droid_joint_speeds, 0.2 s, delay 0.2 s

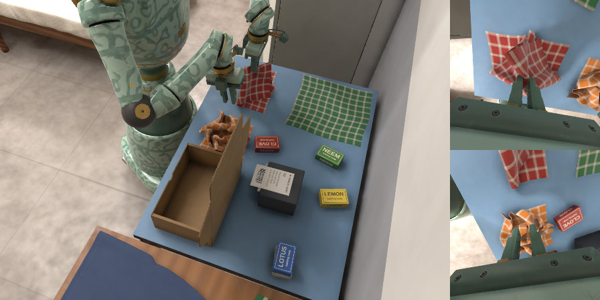R joints 35 34 -58 121 81 -126 20, 367 -146 119, 17 -1 -99, 99 -1 17, 18. L joints 54 17 -74 97 92 -118 111, 396 35 110, -1 -1 -100, -1 -100 1, 10. Torso joints 398. Base. Camera 638 -946 1063, -19 53 -83, 94 34 0

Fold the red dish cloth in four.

[0.00, 0.00, 0.00, 0.00, 0.00, 0.00, 0.00, 0.83, 0.10, 0.05, -0.13, 0.35, 0.18, -0.11, 0.40, 0.94, 0.000, 0.000, 0.000, 0.00]
